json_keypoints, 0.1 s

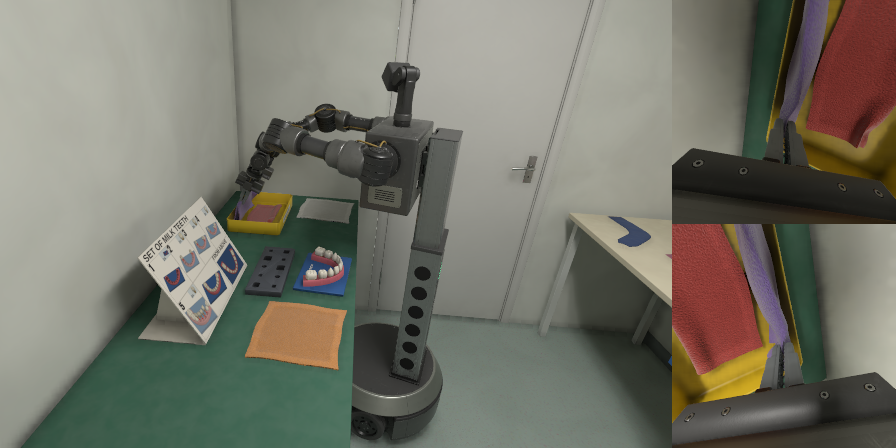R 749 -128 917, 39 11 -91, 88 26 41, 4. L 697 50 917, 39 11 -91, -88 -25 -41, 4. Base. Camera -216 1431 1588, 29 -86 -43, -94 -35 6
{"right": {"points": [702.2, -140.9, 1027.1, 738.7, -130.8, 912.6, 759.8, -124.6, 922.4]}, "left": {"points": [650.6, 37.1, 1027.2, 686.9, 47.1, 912.6, 708.1, 53.2, 922.4]}, "base": [0.0, 0.0, 0.000]}

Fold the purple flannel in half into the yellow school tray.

{"right": {"points": [686.1, -145.9, 1015.3, 722.3, -135.3, 900.8, 742.0, -129.5, 909.8]}, "left": {"points": [633.5, 32.4, 1015.3, 669.4, 42.9, 900.8, 689.4, 48.6, 909.8]}, "base": [-0.1, 0.0, 0.000]}
